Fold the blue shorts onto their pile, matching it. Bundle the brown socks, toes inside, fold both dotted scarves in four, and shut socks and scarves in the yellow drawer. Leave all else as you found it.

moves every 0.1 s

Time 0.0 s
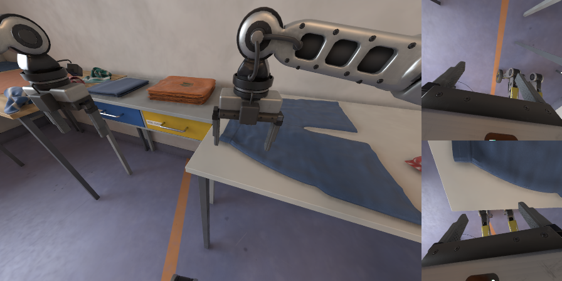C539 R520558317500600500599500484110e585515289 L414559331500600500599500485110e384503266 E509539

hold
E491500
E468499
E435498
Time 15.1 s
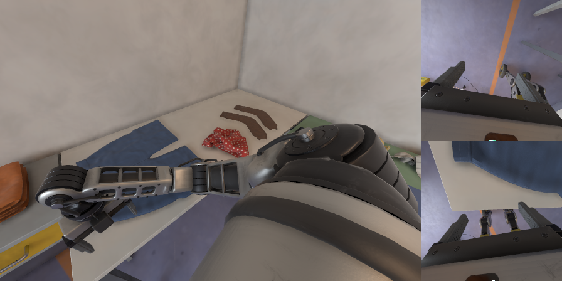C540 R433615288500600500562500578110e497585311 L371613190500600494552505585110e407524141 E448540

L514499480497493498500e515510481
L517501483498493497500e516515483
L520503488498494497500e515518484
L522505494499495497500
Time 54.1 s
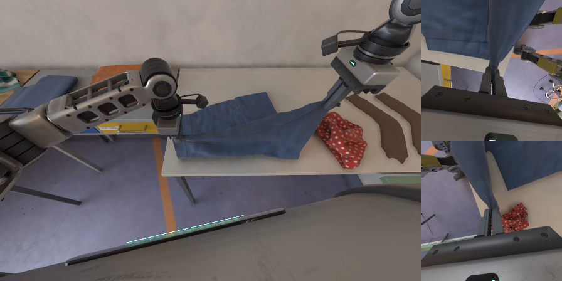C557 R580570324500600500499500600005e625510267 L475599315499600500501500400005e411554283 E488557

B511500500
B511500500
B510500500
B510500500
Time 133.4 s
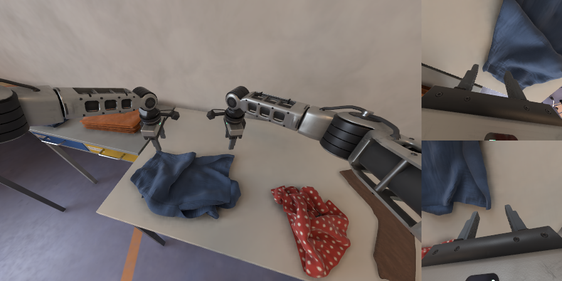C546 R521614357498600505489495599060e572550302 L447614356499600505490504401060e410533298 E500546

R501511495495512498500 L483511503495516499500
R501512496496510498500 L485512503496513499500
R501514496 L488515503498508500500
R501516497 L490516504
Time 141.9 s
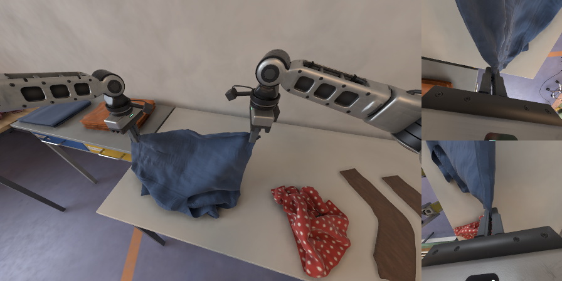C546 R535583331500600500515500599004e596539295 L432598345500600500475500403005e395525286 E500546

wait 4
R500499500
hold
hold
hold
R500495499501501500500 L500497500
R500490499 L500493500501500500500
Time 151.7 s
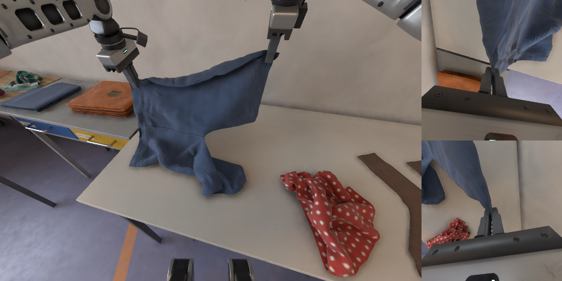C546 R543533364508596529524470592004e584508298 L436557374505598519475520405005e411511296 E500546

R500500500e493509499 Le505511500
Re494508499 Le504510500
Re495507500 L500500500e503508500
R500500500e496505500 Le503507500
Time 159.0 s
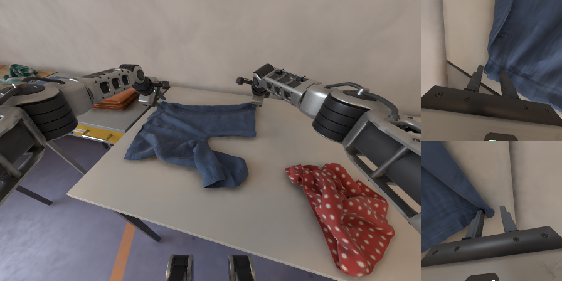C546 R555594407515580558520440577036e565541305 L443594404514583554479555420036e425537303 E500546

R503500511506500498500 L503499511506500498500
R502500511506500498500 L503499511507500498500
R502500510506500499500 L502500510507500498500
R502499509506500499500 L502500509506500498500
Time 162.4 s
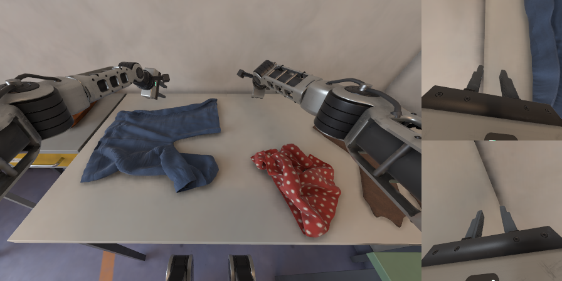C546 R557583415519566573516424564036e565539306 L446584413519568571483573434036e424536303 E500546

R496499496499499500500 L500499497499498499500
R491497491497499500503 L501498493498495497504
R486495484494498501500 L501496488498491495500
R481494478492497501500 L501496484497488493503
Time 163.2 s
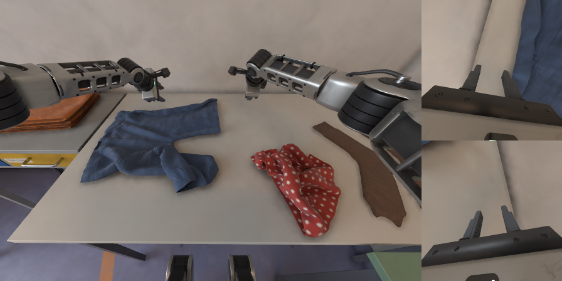C546 R545580401513577563513436576042e575535304 L446582402511571569512568428046e412527299 E500546

R477495472490496501500 L500498481495484490500e491488495
R477496472490495501504 L501498482495484490503
R478497472490495501500 L501499483494484490500
R479497472490496502500e501492500 L501500483494484490503
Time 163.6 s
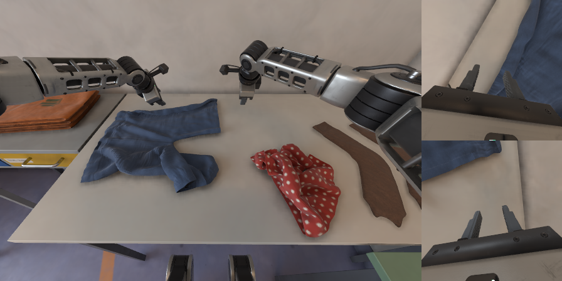C546 R534578388507586550508449586046e576533304 L447581393505576565542557430052e409523297 E500546

R479497472490496502500 L501499484495484490500
R481498471490496501504 L501499485495484490504
R481499471490496501500 L502500487495484491500
R481500472490496501500 L501501488495485491500
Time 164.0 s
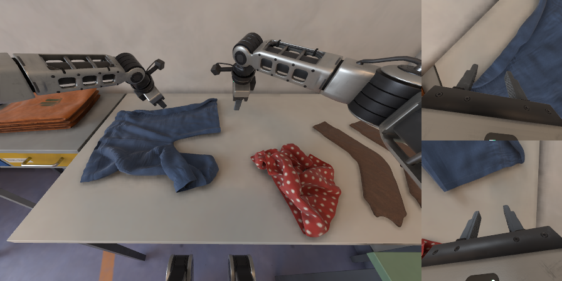C546 R525576375502593537503462593050e576530304 L447580387501580560566545439059e407522295 E500546

R482500472491497501500 L501501490495485491500
R483501472492498501503 L501501491496486491505
R484501473493499501500 L502501491498487493500e499496499
R484502473494500500500 L500502491499487494503
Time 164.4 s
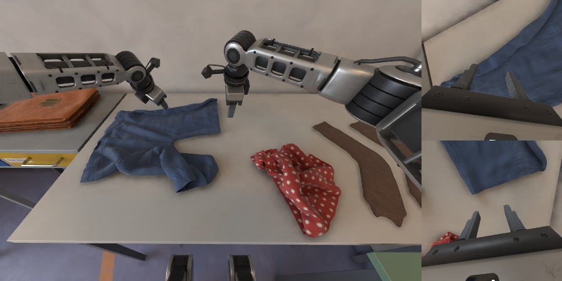C546 R518577363500597526501474597053e575530304 L448581382499583556582532453064e406522295 E500546

R484502473495500500500 L501502492499487493500
R484503473495500500500 L500504492498487493500
R485503473494500500500 L501503492498487494500
R486504473494500500504 L501503492499487494505
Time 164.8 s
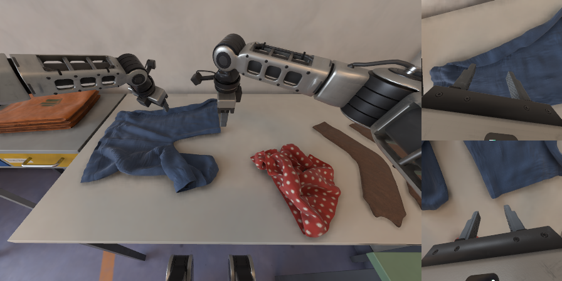C546 R511578351500598519501481598053e573532305 L448582379496584554593523470067e405522294 E500546

R486505473495500500500 L501505493499487493500
R486505473495500500503e495502501 L500506494498487493503
R487505473494500500500e495502501 L500506494498487494500
R488506473494500500500e495502501 L501506495499487494500
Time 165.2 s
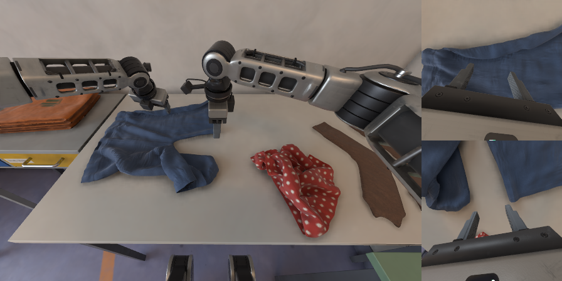C546 R506580341500599512501488599058e571533305 L448584376495586551598514486075e405523294 E500546

R488508473495500500500 L501507495499487493500
R489507474495500500500 L501506496499488493504e501501501
R490507476495500500503 L501505497499489494500e501501501
R492506481496500500500 L501505499499491495500e503500502
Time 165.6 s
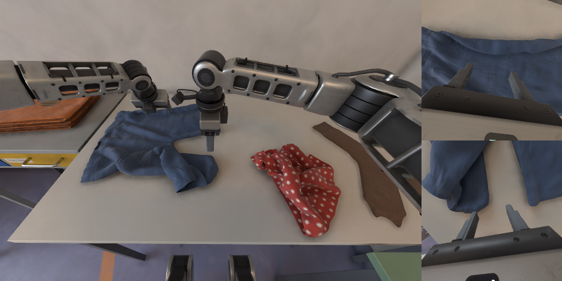C546 R500583328500600504501496600061e569535305 L448587374494587549600503507079e405524295 E500546

R495505486497500500500 L500505499499493497500e502500501
R497503491 L500503500499496498500e501503501
R498501495499499501500 L501501500500498499500
L500501500
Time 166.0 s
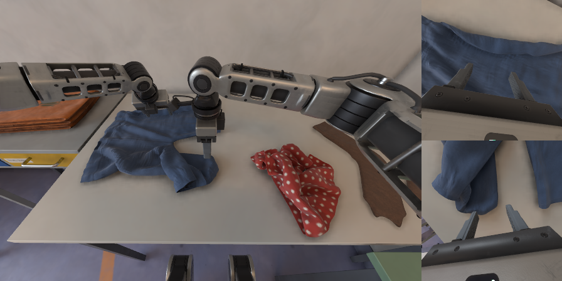C546 R499584324500600501501499600061e568536306 L448588374493588547599500514079e406525295 E500546

R500500500499500500500
hold
hold
L502502500
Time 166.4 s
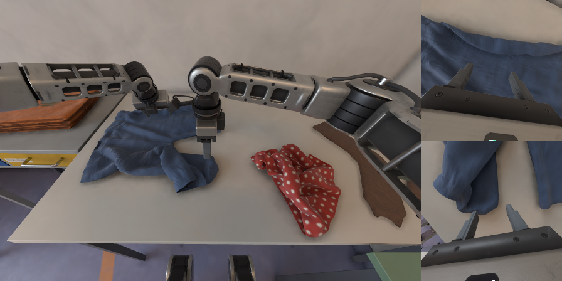C546 R499585324500600500501500600061e568536306 L449588374493588548599500514079e406525295 E500546

L505505500500499500500
L508510501
L510513502500499500500
L511514503500498500500
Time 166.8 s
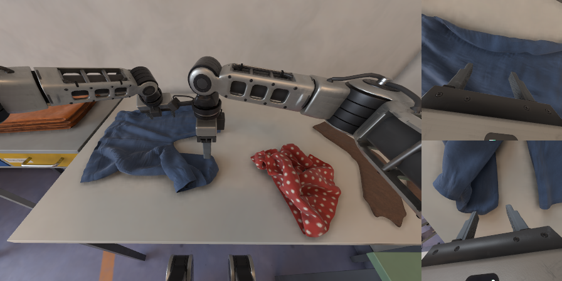C546 R499585324500600500501500600061e568536306 L452592375493588547599500516079e409527297 E500546

L511513503500498500500
L508511504500498500500
L506508505
L503504507501499500500
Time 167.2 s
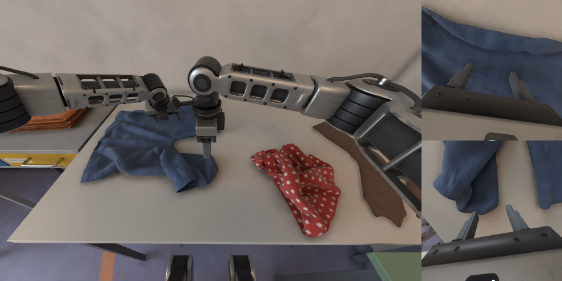C546 R499585324500600500501500600061e568536306 L455597376491588547598500518079e413529299 E500546

L500501510502499500500
L499500514503499501500
L499500517504500501500
L498500520504500501500e511500505
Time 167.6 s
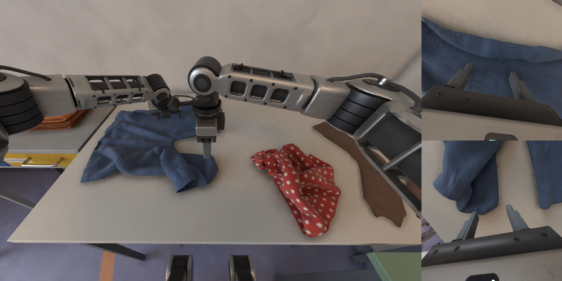C546 R499585324500600500501500600061e568536306 L455597382490586551598500519079e416531301 E500546

L497500522504500501500
L498499522504500500500
L498499521504500500500
L498499521504500501500
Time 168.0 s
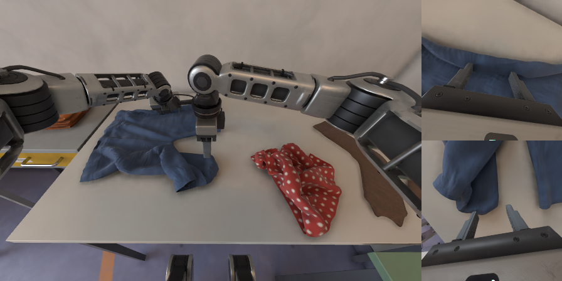C546 R499584324500600500501500600061e568536306 L454596391489583555598500519079e422532303 E500546

L498499522505500501500
L498499523505500501500
L498499522504500501500
L499498520505500501500
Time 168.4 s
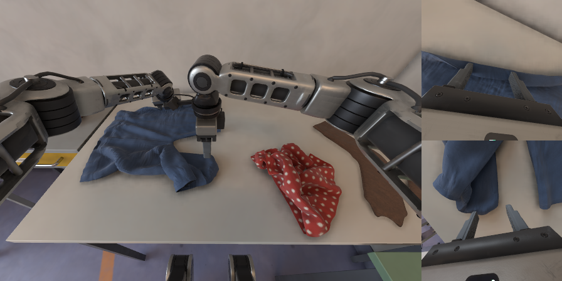C546 R499584324500600500501500600061e568536306 L453596401488579560598500519079e430535305 E500546

L498498516505500501500
L498497511504501501500
L498494507
L498488504501502500500
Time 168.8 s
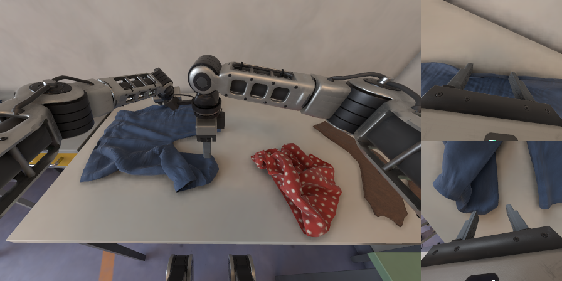C546 R499584324500600500501500600061e568536306 L453595406488575565598500518079e433537305 E500546

L499482503
L498480501500502500500
L499481501500502500500e495486499
L499485500500502500500e495489499
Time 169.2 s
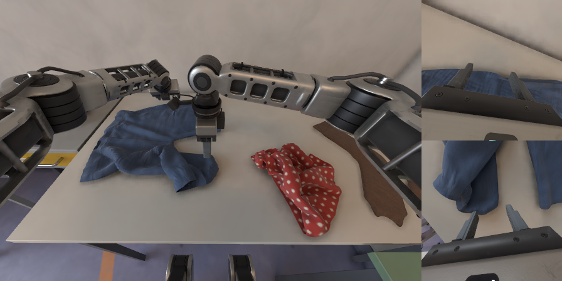C546 R499584324500600500501500600061e568536306 L452587407490575565599500515079e431533305 E500546

L499490500
L499496500
hold
hold
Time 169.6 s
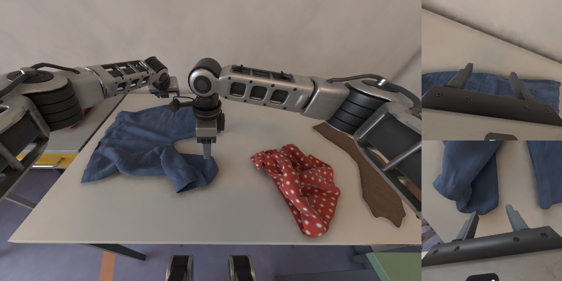C546 R499585324500600500501500600061e568536305 L452585407491575565599500514079e430532305 E500546

hold
R500499499500499500500 L498498495499502501500
R500500498500497500500 L496496489497505502500
R501500497500495500500 L492493481495509503500
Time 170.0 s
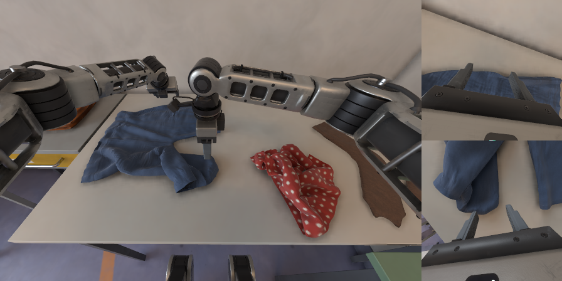C546 R499585323500600500498500600061e568536305 L451584405492576564599502511079e427531304 E500546

R502500496500494500500 L490491475493512505500
R502499495500492500500 L487490470492514506500
R502499494500491500500 L486489468492515506500e468485486
R502499494500491500500 L485490466491516506500e469485483
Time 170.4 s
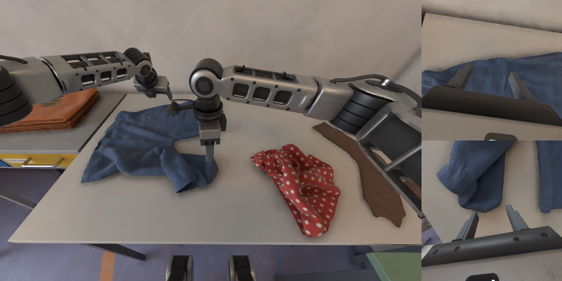C546 R499585322500600500489500599061e570536305 L447581394496581558599509493079e413525299 E500546

R502499495500492500500 L486491465490516507500
R501500495500492500500 L485492466490516507500
R501500495500491500500 L485493466491516507500
R502500494500491500500 L484494465491515506500
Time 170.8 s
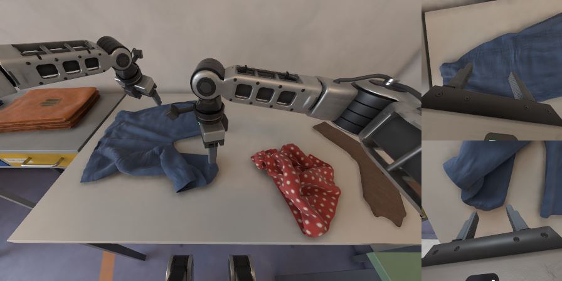C546 R500584319500600500476500597061e571536305 L440576380500588547594516469079e401521291 E500546

R502500494500491500500 L485496465491515506500
R502500495500491500500 L485497465491516507500e483493484
R501500496500491500500 L484499465491516507500e484494484
R501500496500491500500 L483499464491515505500e482498481
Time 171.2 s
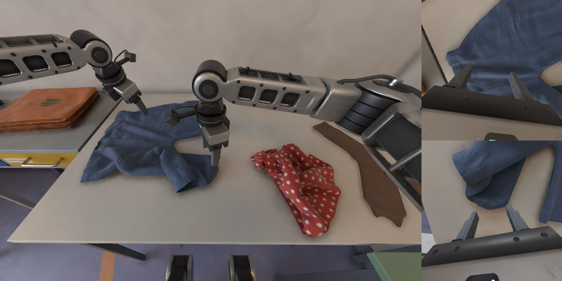C546 R501584317500600500462500592061e572536305 L433574363501594534580520443079e393518284 E500546

R502500495500490500500 L483501463492515504495e481501479
R502500495500490500500 L482501461493515503500e479501474
R502500495500490500500 L481502459494514503497e478502470
R501500495500489500500 L480503457494514503500
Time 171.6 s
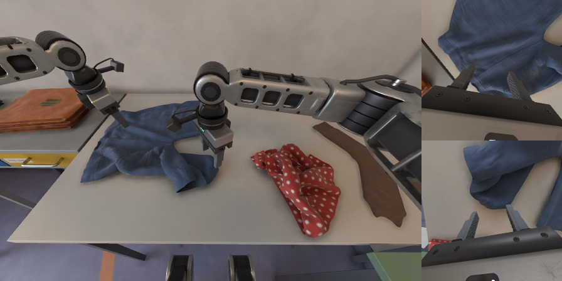C546 R502584315500600500448500586061e573536305 L425575346502597524564517425071e384519273 E500546

R501500495500489500500 L479504456494514502496
R502500495500489500500 L479504457493515502500
R502500495500489500500 L480504458493515502497
R502500496500489500500 L482504460494514502500
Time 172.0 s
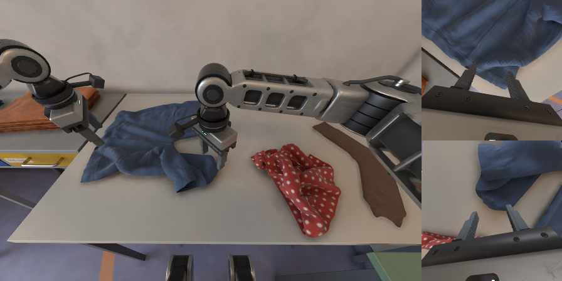C546 R502584313500600500434500576061e574536304 L416576327503599514545511411064e376523258 E500546

R501500496500490500497 L483505463494514503497
R501500497500490500500 L485505468494515503500
R501500497500489500500 L488506474494514502497
R501500498500490500500 L491506481494513502500
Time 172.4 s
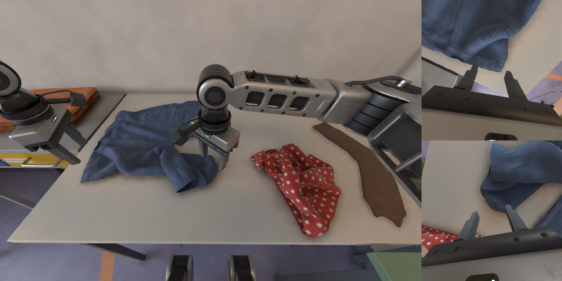C546 R503584311500600500425500566058e575536304 L410578314502600506527506404058e373526247 E500546

R501500499500492500500 L494506487495511502500
R501501499500495500500 L497508491497506501500
R500503499 L499510494499502501500
R500504500 L499511496
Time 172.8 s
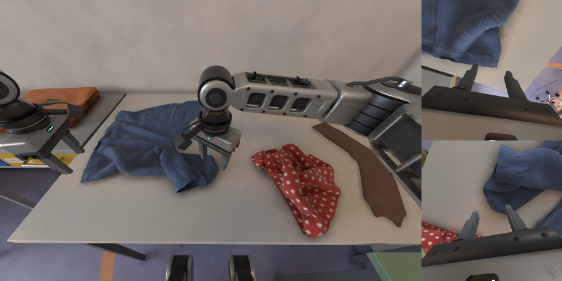C546 R503585311500600500418500558058e575536304 L408582308500600500514500401058e372527245 E500546

R500504500 L499512497
R500504500 L499512498
R500504500 L500511498
R501504500 L500508499
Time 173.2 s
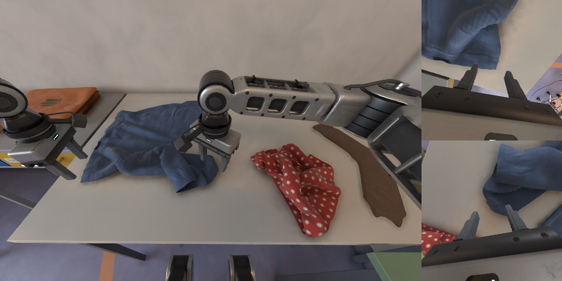C546 R503586311500600500418500558058e575537304 L408587307500600500514500401058e372528244 E500546

L500506500
R500501500
hold
hold
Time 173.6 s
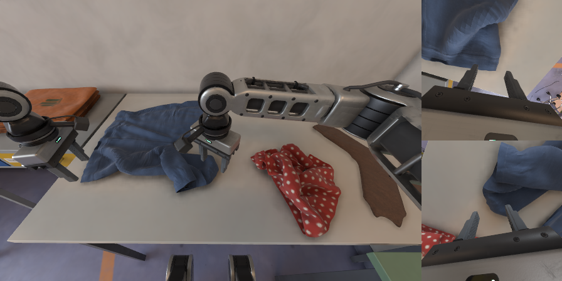C546 R503587311500600500418500558058e575538304 L408589307500600500514500401058e372528244 E500546

hold
R500503500 L500502500
R500506501 L500505500
R501509502 L499508501
R501512502 L499510501
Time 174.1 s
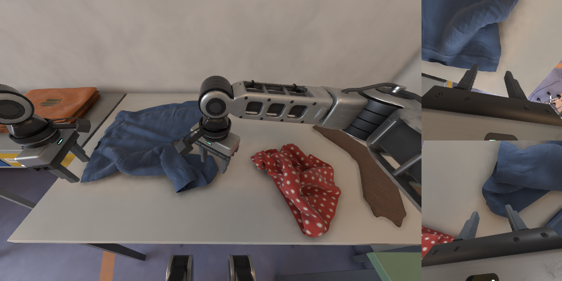C546 R503589311500600500418500558058e575539304 L408590307500600500514500401058e372529245 E500546

R501513502 L500511501
R501513502 L500512500
R501513502 L499511501
R500512501 L499511500
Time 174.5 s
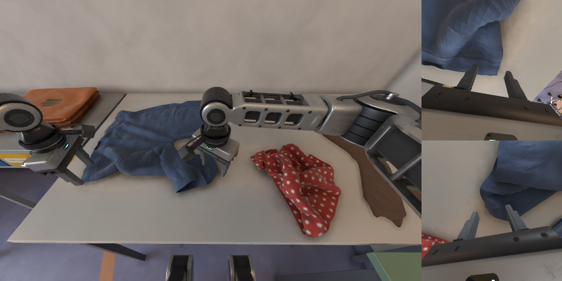C546 R504595312500600500418500558058e576542303 L407595308500600500514500401058e372529245 E500546

R500510501 L500510500
R500509500 L500509500
R500508500 L500507501
R500506500 L500506500
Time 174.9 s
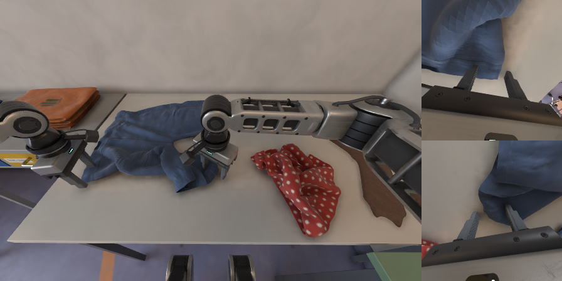C546 R504599312500600500418500558058e576544303 L407599308500600500514500401058e372530246 E500546

R500504500 L500504500
hold
L500502500
hold
hold
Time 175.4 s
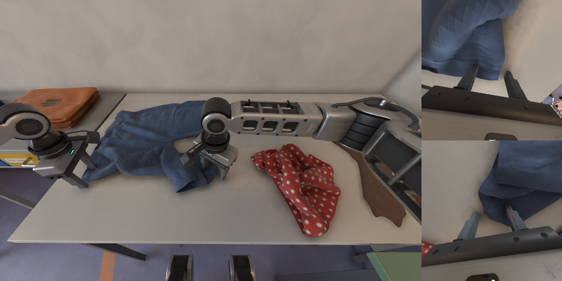C546 R504600312500600500418499558058e576545303 L407600308500600501514501401058e372530246 E500546

R500501501500500499492 L500502500499500500492
hold
R500501500 L500502499
hold
R500501500499500500492 L500502499499500499491
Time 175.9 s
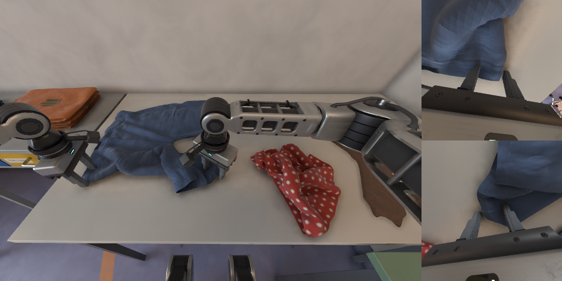C546 R504600312500600501418500558050e575544303 L407600308500600501514501401050e372530246 E500546

hold
L500502499499500500500
hold
R500501500500500500491 L500502499499500500490
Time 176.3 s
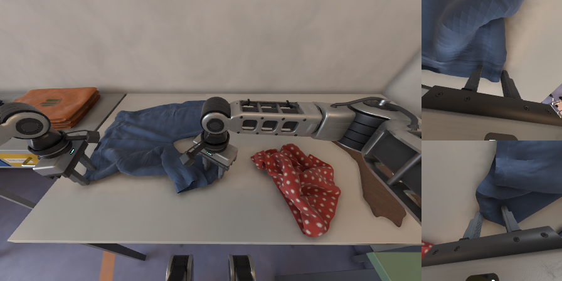C546 R504600312500600500418500558033e575544303 L407600308500600501514501401031e372530246 E500546

L500502499499500500490
hold
hold
R500501500500500500490 L500502498499500500492
R500501500500500500490
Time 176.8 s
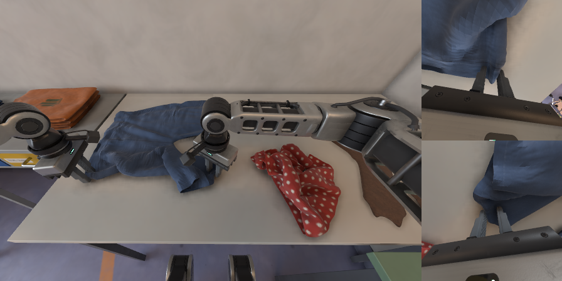C546 R504600312499600501418499558023e576544303 L407600308500600501514501401024e372530246 E500546

hold
R501501500499500499492 L500502499499500500490
L500502499499500500490
R500501500
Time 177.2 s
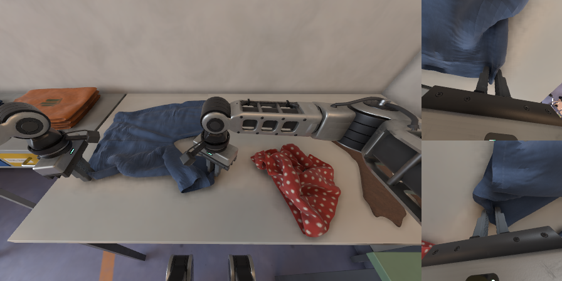C546 R504600312500600500418500558016e575544303 L407600308500600501514501401014e372530247 E500546

R500501500500500500500
R500501500500500500492 L500502499500500500494
R500501500500500500492
hold
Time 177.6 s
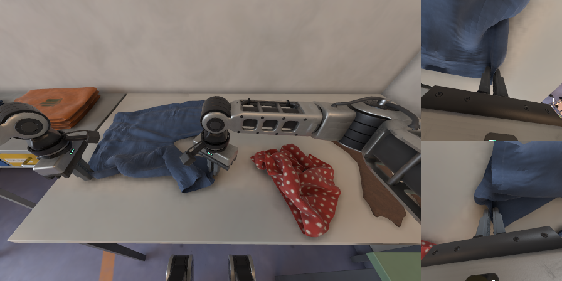C546 R504600312500600500418500558007e576544303 L407600308500600501515501401007e372530246 E500546

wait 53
R500499499500502500500 L500501499
R499494499500504500500e500495501 L500500499
R499488498500505500500e499491502 L499498498
R499482498499507500500 L499496498499500500495
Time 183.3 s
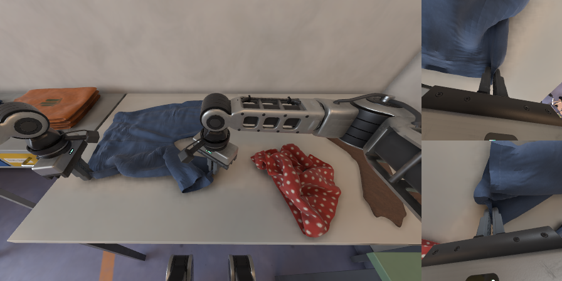C546 R504598312500600501421499561006e576542303 L407600308500600501514501401007e372530246 E500546

R499478497499508500495 L499495499
R499477497500509500500 L499494500
R499479497500508500500 L498494499
R499482498500507500500 L498495499
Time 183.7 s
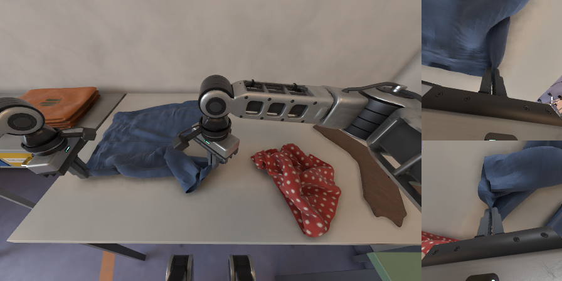C546 R503587311500600500429500571004e575538304 L407597307500600500514500401005e372530245 E500546

R500487498500506499500 L499497500
R500491499500504500500 L500498500
L500499500
R500499500
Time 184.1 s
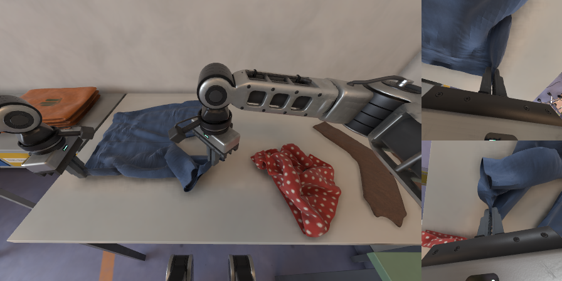C546 R503583310500600500434500575004e575536304 L406596307500600500514500401005e372529245 E500546

hold
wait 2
Le500497500
hold
R500501500e500497500 L500501500e500493501
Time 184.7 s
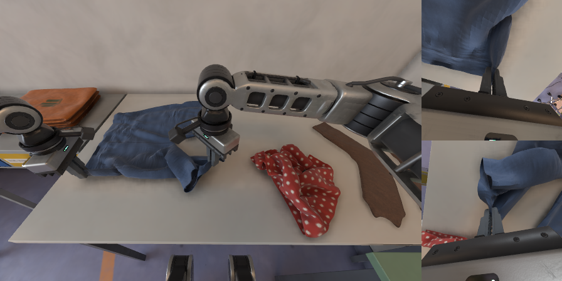C546 R503584310500600500434500575004e575536304 L406597307500600500514500401005e372530245 E500546

Re500496500 Le500491501
Re500494499 Le500488502
Re500494499 Le500487503
Re500492499 Le501485503
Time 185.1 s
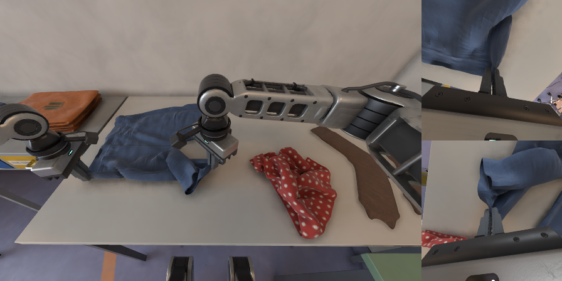C546 R503588310500600500434500575004e575538304 L406600307500600500515500401005e372529246 E500546

Re500492499 L500501500e501485504
Re500491499 Le501484504
R501501500e500492498 Le501485504
Re500491498 Le501483506
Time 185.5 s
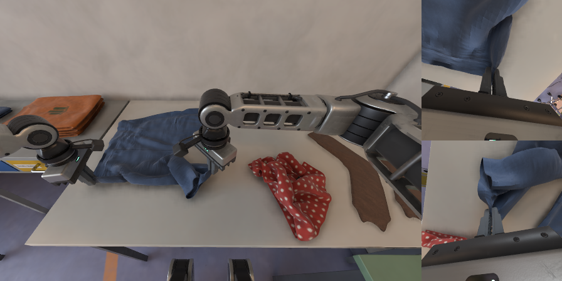C546 R503595310500600500434500575004e575541303 L406607307500600500514500401005e373529248 E500546

Re499490498 Le502482507
Re499490498 Le502482507
Re499489498 Le502483507
Re499489498 Le502483508
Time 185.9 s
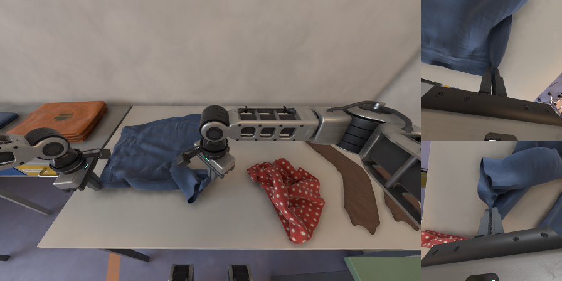C546 R503605310500600500434500575004e575547302 L406618307500600500514500401005e374531251 E500546

R500499500e498490498 Le502483508
Re498491498 Le502484508
Re498491498 Le502486507
Re498490498 Le502486507
